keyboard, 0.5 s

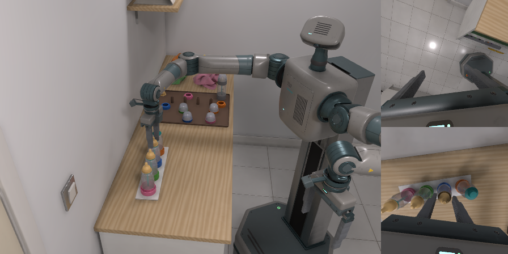R -163 967 1284, 0 100 0, 37 0 93, 51. L 389 819 680, 0 100 0, -35 0 94, 128. Base. Camera 1111, 0 57 82, 100 -1 0

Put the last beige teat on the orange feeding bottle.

R> a1 r57 w62 e3
